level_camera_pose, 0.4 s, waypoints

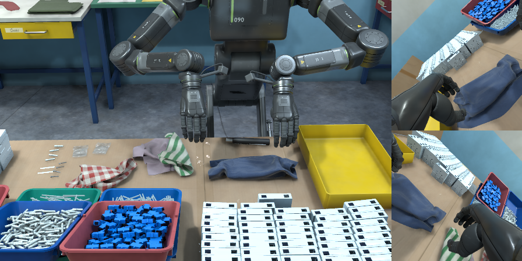R 2 690 1077, 0 100 -3, 10 -3 -99, 42, tips 15 19 124, 21 76 125, 4 77 126, -12 76 122, -27 78 109. L 244 708 1069, -1 99 -13, 5 13 99, 42, tips 15 -20 124, 21 -76 125, 4 -77 125, -13 -78 122, -28 -80 110. Base. Camera 808, -1 53 85, 100 1 0
R501672519500600497510497401042t500500500i500500500m500500500r500500500l500500500 L561677517499599487505513599042t500500500i500500500m500500500r500500500l500500500 B500500500

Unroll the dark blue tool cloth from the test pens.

R482669535500600492502492400042t500499500i500499500m500498500 L544689522500585447498553585045t500503500i500499500
